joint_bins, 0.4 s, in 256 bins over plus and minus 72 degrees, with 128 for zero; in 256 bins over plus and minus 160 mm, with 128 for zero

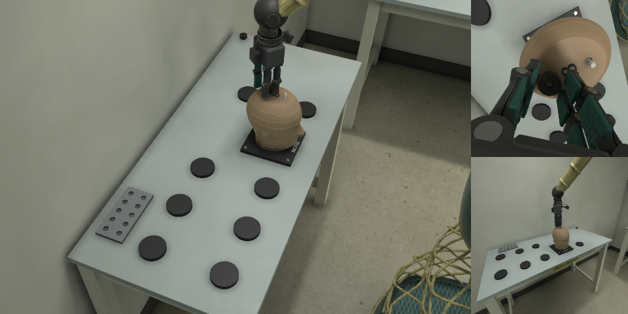R joints 145 7 14 102 161 47 158, 750 -156 1017, 0 0 -100, -68 73 -1, 34. Torso joints 599. Base. Camera 483 945 1932, 21 -65 -73, -95 -31 0

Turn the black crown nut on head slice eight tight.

125 137 137 128 112 133 96 77 128 128 128 128
